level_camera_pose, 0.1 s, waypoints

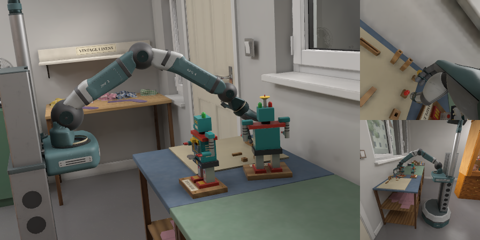R 270 467 1606, 0 100 0, 98 0 19, 29, tips 15 25 124, 24 69 126, 6 69 126. Base. Camera 557, -2 22 98, 100 8 0
R567617652500600500598500519029t500500500i500500500m500500500 B500500500

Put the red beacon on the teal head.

R567624652500600500598500519029m499500500
